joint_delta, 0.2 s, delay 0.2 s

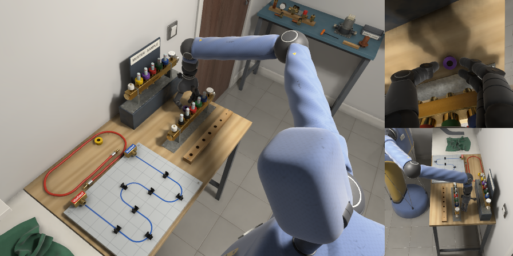R joints 105 45 -127 78 -66 15 -139, 870 -494 47, 0 0 -100, -14 -99 0, 45, tips 0 -34 176, 15 33 178, -15 34 178. Torso joints 735. Camera 85 301 1118, 45 -49 -75, -67 -74 9

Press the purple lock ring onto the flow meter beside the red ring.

R492499500496507497500500t500501500i500500500m500500500
